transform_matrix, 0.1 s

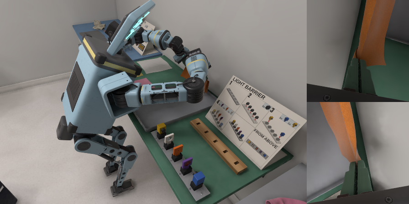R 654 -176 171, 50 -2 -87, 87 0 50, 2. L 653 40 172, 51 1 -86, -86 -1 -51, 2. Base. Camera -131 -988 830, 35 70 -62, 89 -45 0
right matrix: 0.010 0.868 0.497 0.654 1.000 -0.001 -0.017 -0.176 -0.014 0.497 -0.868 0.171; gripper: 0.002
left matrix: 0.009 -0.861 0.509 0.653 -1.000 -0.005 0.008 0.040 -0.005 -0.509 -0.861 0.172; gripper: 0.002
base: 0.000 0.000 0.000

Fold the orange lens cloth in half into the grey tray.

right matrix: 0.006 0.828 0.561 0.666 1.000 0.003 -0.015 -0.203 -0.014 0.561 -0.828 0.164; gripper: 0.001
left matrix: 0.010 -0.817 0.577 0.666 -1.000 -0.003 0.014 0.014 -0.010 -0.577 -0.817 0.165; gripper: 0.001
